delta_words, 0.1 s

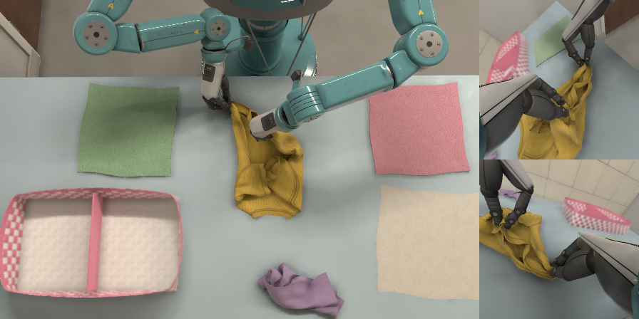R -40 1234 451, 33 92 -23, -50 -3 -86, 0, tips 14 40 125, 21 50 126, 4 48 125. L 74 1192 364, 19 98 9, 95 -21 24, 0, tips 16 -40 126, 22 -54 126, 2 -48 126. Base. Camera 2042, 0 97 23, 100 0 0

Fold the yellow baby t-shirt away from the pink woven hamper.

R right 1 up 4 away 1 cw 1 tipleft 1t505534483i497477489m501491495 L right 15 up 6 away 17 tipleft 3t503464483i497523488m504512493 B500500500
